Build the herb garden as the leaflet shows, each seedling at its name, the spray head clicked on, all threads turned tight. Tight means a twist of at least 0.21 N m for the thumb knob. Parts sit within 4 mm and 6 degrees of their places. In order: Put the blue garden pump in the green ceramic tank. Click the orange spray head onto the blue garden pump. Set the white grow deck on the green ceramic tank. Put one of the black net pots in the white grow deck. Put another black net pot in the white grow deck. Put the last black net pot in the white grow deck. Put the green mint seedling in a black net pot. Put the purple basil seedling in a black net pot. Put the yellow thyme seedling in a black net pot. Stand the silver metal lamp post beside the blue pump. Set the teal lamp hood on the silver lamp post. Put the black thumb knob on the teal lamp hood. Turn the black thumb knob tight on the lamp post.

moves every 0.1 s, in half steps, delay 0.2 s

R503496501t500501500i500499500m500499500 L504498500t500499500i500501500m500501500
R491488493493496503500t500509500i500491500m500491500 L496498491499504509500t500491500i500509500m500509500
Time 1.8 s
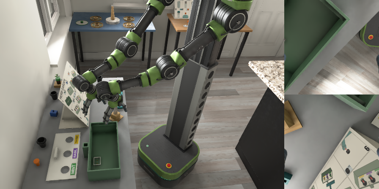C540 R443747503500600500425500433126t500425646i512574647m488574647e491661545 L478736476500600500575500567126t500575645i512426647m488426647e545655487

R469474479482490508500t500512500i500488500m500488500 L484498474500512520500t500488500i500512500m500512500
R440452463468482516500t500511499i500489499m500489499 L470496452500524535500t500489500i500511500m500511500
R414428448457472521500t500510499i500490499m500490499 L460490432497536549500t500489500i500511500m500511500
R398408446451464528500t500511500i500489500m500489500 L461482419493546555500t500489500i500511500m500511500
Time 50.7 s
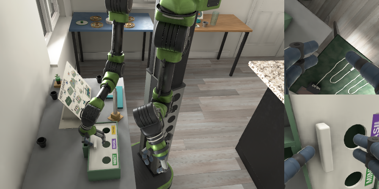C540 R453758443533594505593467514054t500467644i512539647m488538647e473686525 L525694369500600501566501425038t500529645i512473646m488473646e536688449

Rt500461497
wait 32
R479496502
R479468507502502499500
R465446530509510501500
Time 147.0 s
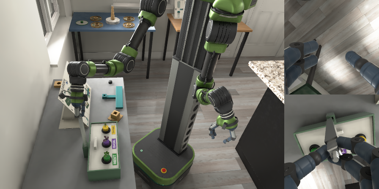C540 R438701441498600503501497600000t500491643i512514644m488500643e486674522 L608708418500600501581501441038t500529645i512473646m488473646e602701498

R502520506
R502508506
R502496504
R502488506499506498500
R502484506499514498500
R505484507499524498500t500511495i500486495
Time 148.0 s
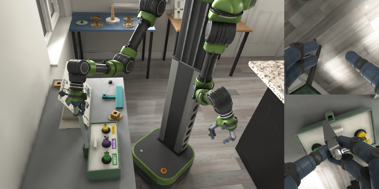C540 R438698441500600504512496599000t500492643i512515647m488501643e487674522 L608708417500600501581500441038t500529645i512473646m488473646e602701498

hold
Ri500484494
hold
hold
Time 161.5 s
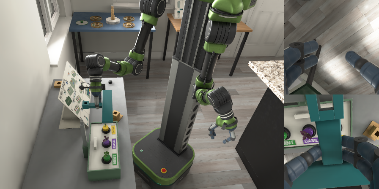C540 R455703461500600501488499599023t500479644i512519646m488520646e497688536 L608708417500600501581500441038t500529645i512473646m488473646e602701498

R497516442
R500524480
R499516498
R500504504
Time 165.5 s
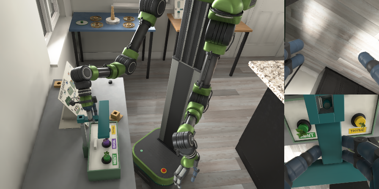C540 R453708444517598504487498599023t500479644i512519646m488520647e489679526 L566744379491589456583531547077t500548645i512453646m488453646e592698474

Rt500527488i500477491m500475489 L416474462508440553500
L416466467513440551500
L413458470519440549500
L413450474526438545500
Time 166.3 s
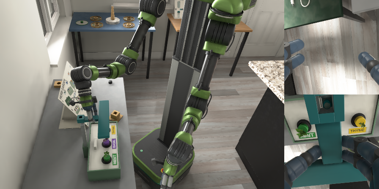C540 R453708444517598504487498599023t500479644i512519646m488520647e490679526 L537734366477586455505547588077t500548645i512453646m488453646e583689455

L403428511539436525500
L399432524539434520500
L395432534539432516500
L393436544538430512500
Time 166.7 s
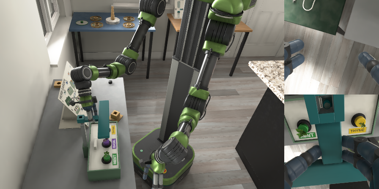C540 R453708444517598504487498599023t500479644i512519646m488520647e490679526 L519722366477592467459521589077t500548645i512453646m488453646e576681445

L388436553536428508500
L385438561535428505500
L381440569533426501500
L378442575529426496500
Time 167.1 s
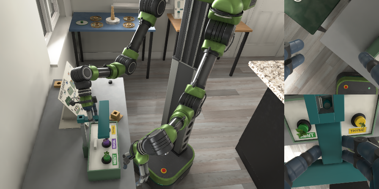C540 R453708444517598504487498599023t500479644i512519646m488520647e490679526 L503713372482596478429502571077t500548645i512453646m488453646e570678444

L374442582527424493500
L374442587524424490500
L372444592520424487500
L384450585513430486500
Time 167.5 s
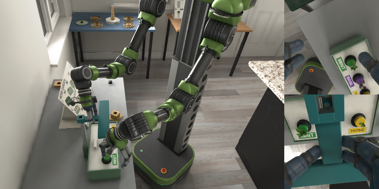C540 R453708444517598504487498599023t500479644i512519646m488520647e490679526 L482703384491599490406494534077t500548645i512453646m488453646e558674446

L406458569508444488500
L439470546505462491500
L469482524
L491492510
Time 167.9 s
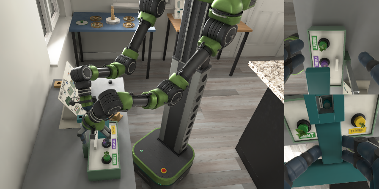C540 R453708444517598504487498599023t500479644i512519646m488520647e490679526 L462695398501600499400501493077t500548645i512453646m488453646e544666451

L502498504500498500500
hold
hold
R506500504500500504500
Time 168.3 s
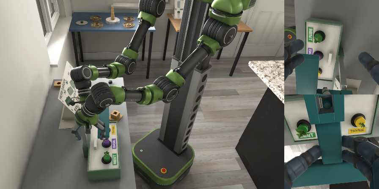C540 R453708444517598504487498599023t500479644i512519646m488520647e490679526 L458693401503600500401503484077t500548645i512453646m488453646e541663452

R509502505498500512500
hold
R507500501499498507500
R503502501
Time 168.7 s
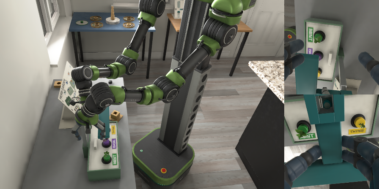C540 R453708444515599504488498599023t500479644i512519646m488520647e491680527 L458693401504600500401503484077t500548645i512453646m488453646e541664452

R503508501
R501512502
R502516504
hold
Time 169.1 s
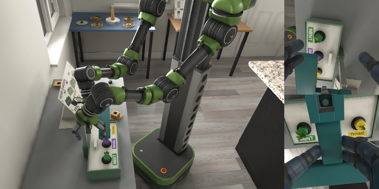C540 R454710444512599504487498599023t500479644i512519646m488520646e492681528 L458693401503600500401503484077t500548645i512453646m488453646e541664452

hold
R503498501
L503498501
hold
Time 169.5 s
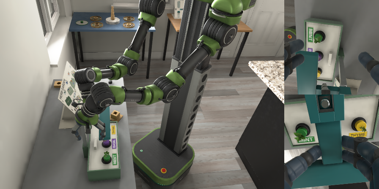C540 R454712444512599504487498599023t500479644i512519646m488520646e492681528 L458693401504600500401503484077t500548645i512453646m488453646e541664452

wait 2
R501506502
R501512502498502501500
R501518502
R501514502m500474488
hold
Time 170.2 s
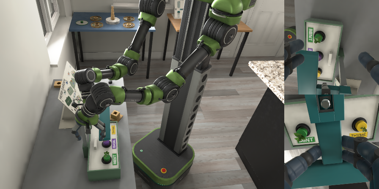C540 R454713444511599503487498599023t500479644i512519646m488520647e493682529 L458693401503600500401503484077t500548645i512453646m488453646e541663452

hold
hold
Rt500520492i500482494m500480492
Rt500507498i500494498m500493498
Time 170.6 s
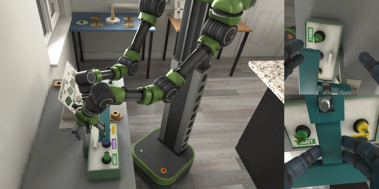C540 R454715444511599503488498599023t500479644i512519646m488519646e493682529 L458693401503600500401503484077t500548645i512453646m488453646e541663452

Rt500499500i500501500m500501500
Rt500498500i500502500m500502500
Rt500498500i500503500m500503500
Rt500497500i500504500m500504500
Rt500490500i500510500m500510500
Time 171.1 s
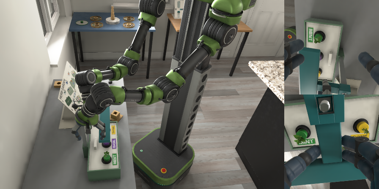C540 R454715444511599503488498599029t500476645i512522647m488522647e493682529 L458693401504600500401503484077t500548645i512453646m488453646e541663452

Rt500492501
hold
hold
hold
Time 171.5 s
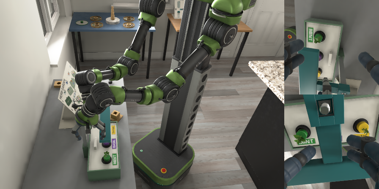C540 R454715444511599503488498599045t500468645i512530647m488530647e493682529 L458693401503600500401503484077t500548645i512453646m488453646e541663452

hold
R502494504
R501470506
R496448517
R480444554501504502500
R463462596501508502500
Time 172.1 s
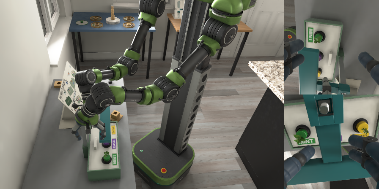C540 R454714444511599503488498599048t500467646i512532647m488532647e493682529 L458693401503600500401503484077t500548645i512453646m488453646e541663452

R451496630501510502500
R447522645501510502500
R451542650502510504500
R457548649502510504500
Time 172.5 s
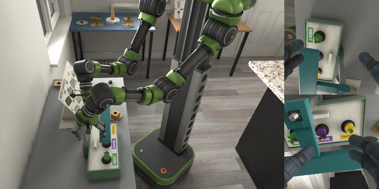C540 R447707460510599502492499600048t500467646i512532647m488532647e492687539 L458693401503600500401503484077t500548645i512453646m488453646e541663452

R464552648502510504500
R471552650502510504500
R478554651501510502500
R485554652501510502500
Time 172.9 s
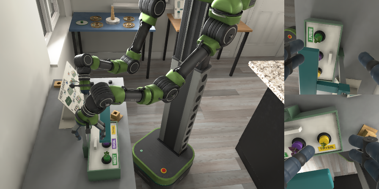C540 R440715482509600502497499600048t500467646i512532647m488532647e496693550 L458693401504600500401503484077t500548645i512453646m488453646e541663452

R490554653502510504500
R491554652502510504500
R494554653502510504500
R498554651502510504500
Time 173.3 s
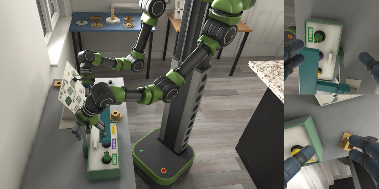C540 R437724508507600501503499600048t500467646i512532647m488532647e505698564 L458693401504600500401503484077t500548645i512453646m488453646e541663452

R500552652502510504500
R503554653503510503500
R505552653503510503500
R507554654502510504500
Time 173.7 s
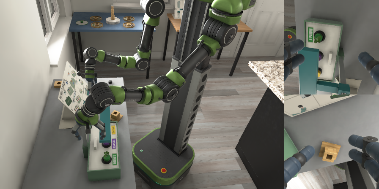C540 R436733533505600500509499600048t500467646i512532647m488532647e515700573 L458693401504600500401503484077t500548645i512453646m488453646e541663452

R511554652502510504500
R516554652501510502500
R519554651503510501500
R524554651503510503500
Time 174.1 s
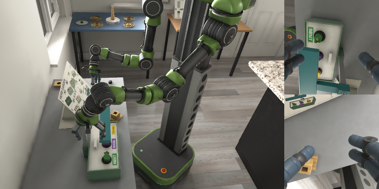C540 R437744563504600500516499599048t500467646i512532647m488532647e524701575 L458693401504600500401503484077t500548645i512453646m488453646e541663452

R532554650502510504500
R538552649502512504500
R546552648501512502500
R550556646503510501500
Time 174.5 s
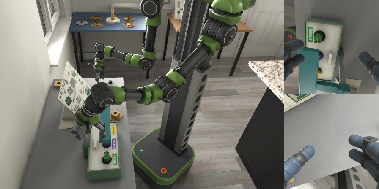C540 R440752585502600500521500598048t500467646i512532647m488532647e525701575 L458693401504600500401503484077t500548645i512453646m488453646e541663452

R551566639503510501500
R548576627503510501500
R539576594503508501500
R526568561
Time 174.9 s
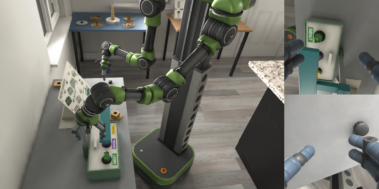C540 R448762609501600499528501596048t500467646i512532647m488532647e523701577 L458693401504600500401503484077t500548645i512453646m488453646e540663452

R513544529503502501500
hold
hold
hold
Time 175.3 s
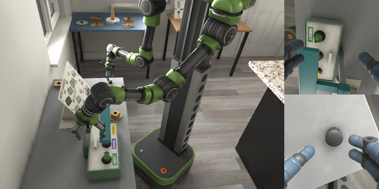C540 R453774622500600499531501595048t500467646i512532647m488532647e520700581 L458693401504600500401503484077t500548645i512453646m488453646e540663452

hold
hold
hold
hold
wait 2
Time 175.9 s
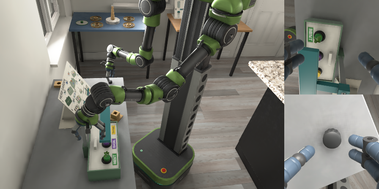C540 R453774622500600500531500595048t500467646i512532647m488532647e520700581 L458693401504600500401503484077t500548645i512453646m488453646e540663452

R502522499t500505500i500495500m500494500 L517510519505500502500
R502544499 L533524540511500504500
R502552499t500505500i500495500m500494500 L554544570520502507500
R503540501t500506500i500495500m500494500 L565558585525502509500
R503522501t500506500i500495500m500494500 L562584578527504508500
Rt500506500i500495500m500494500 L546602556525502507500
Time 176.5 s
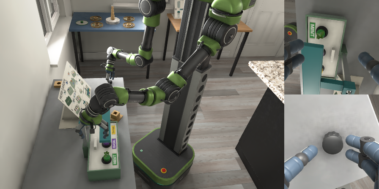C540 R453780622500600500531500595038t500472646i512528647m488527647e519700582 L462696406502600505401502485077t500548645i512453646m488453646e545669454

R502502499t500506500i500495500m500494500 L528596529518502505500
Rt500506500i500495500m500494500 L513576514
Rt500500499i500495500m500499500 L506542504
Rt500503498i500498499m500497498 L503520501
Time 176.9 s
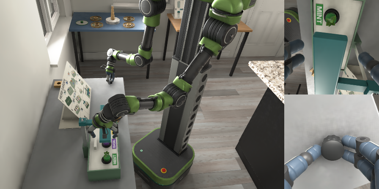C540 R453783622500600500531500595025t500479646i512522647m488520647e518700582 L470713418497598519401500487077t500548645i512453646m488453646e556681461

R503496501t500507497i500496498m500494497 L503502501500500500500
R503490501t500508498m500495498 L503498501
R503474501
R502454495i500496499
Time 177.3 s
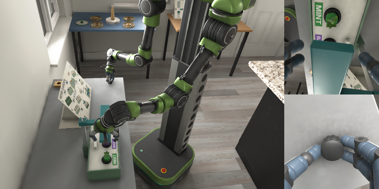C540 R453783622500600500531500595023t500479645i512521646m488519646e518700582 L470717418497598520401500487077t500548645i512453646m488453646e556681461

R500424465500492500500m500495499
R498400429500484500500i500495499
R495396391500478500500
R493406368500476500500t500507498i500494498m500493498
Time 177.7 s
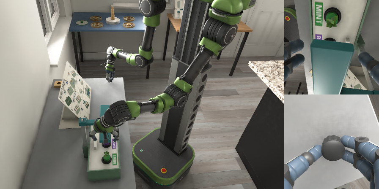C540 R453774620500600500529500596023t500480645i512521646m488520647e522701578 L470717418497598520401500487077t500548645i512453646m488453646e556681461

R493420353498476501500i500493498m500492498
R493428346498474501500t500508498
R492432345498474501500
R492432345498474501500
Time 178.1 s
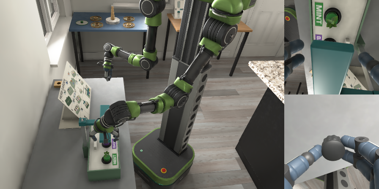C540 R451760601500600501518499598023t500480645i512521646m488519647e528701573 L470717418497598520401500487077t500548645i512453646m488453646e556681461

R490432345498476501500
R492432345496476502500
R492434345496474502500
R492434345496474502500
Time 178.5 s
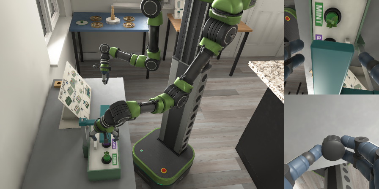C540 R449749575500600501503499600022t500480645i512521646m488519647e534700573 L470717418497598520401500487077t500548645i512453646m488453646e556681461

R490432345497474499500
R489432344497476499500
R491432343497476499500
R491432343498476501500
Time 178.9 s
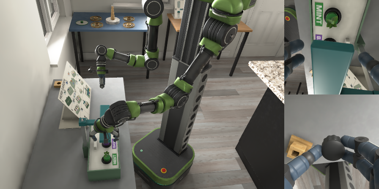C540 R448738549499600501488499599022t500480645i512521646m488519647e530701576 L470717418497598520401500487077t500548645i512453646m488453646e556681461

R491432343498474501500
R491432343498474501500
R491432343498474501500
R491430343497474499500
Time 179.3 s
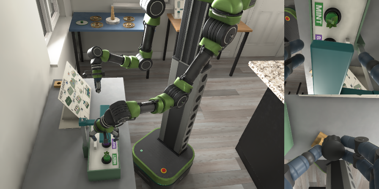C540 R445727523499600501474499597022t500480645i512521646m488519647e516700572 L470717418497598520401500487077t500548645i512453646m488453646e556681461

R491430343497474499500
R492430345498476501500
R492432345498476501500
R493432346498476501500
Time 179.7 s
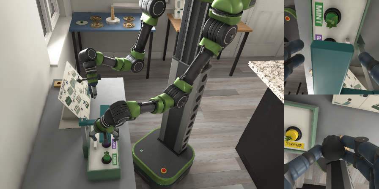C540 R443715496499600501460499591022t500480645i512521646m488519647e501696558 L470717418497598520401500487077t500548645i512453646m488453646e556682461

R493432346498474501500
R493436346498474501500
R492452345498474501500
R491474352498476501500
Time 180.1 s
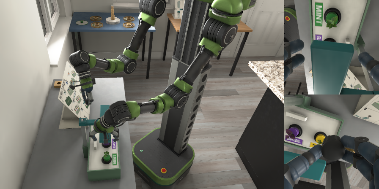C540 R441704470499600501447499585022t500480645i512521646m488519647e488686539 L470717418497598520401500487077t500548645i512453646m488453646e557682461

R494504389498482501500
R498524435
R500526476496494502500
hold
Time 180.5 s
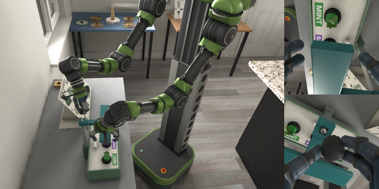C540 R440699445499600501435498576022t500480645i512521646m488519647e481670521 L470717418497598520401500487077t500548645i512453646m488453646e557682461

Rt500505498i500495498m500494498
hold
hold
Ri500496499m500495498
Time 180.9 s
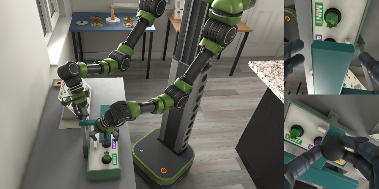C540 R439702441498600500433499575023t500480645i512521646m488519647e481669520 L471717418497598520401500487077t500548645i512453646m488453646e557682461

hold
hold
L503498501
hold
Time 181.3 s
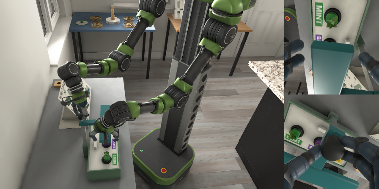C540 R439702441498600499433499575023t500480645i512521646m488519647e481669520 L470717418497598520401500487077t500548645i512453646m488453646e557682461

R502498504 L503498501
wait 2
R503500503503502501500
R504504505505502502500
R504508505508502503500
R504510505506500504500
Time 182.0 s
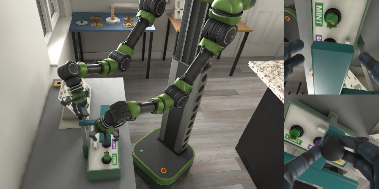C540 R439702441498600500434499575023t500480645i512521646m488519646e481669520 L471717418497598520401500487077t500548645i512453646m488453646e557682461

R503512503
R503512503
R501512502
R501512502
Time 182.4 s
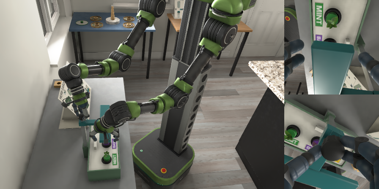C540 R440704442496600503434495575023t500480645i512521646m488519646e482669520 L471717418497598520401500487077t500548645i512453646m488453646e557682461

R501512502
hold
hold
hold
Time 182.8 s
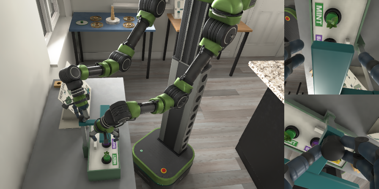C540 R440707442496600503434495575023t500480645i512521646m488519646e482670520 L471717418497598520401500487077t500548645i512453646m488453646e557682461

R499500503496526495500 L502498504t500493500i500507500m500507500
R496500502492552492500 L501498506t500487500i500512500m500512500
R497500503493578494500 Lt500487500i500512500m500512500
R499500503495590498500t500506499i500495499m500494499 L500498504t500498500i500501500m500501500
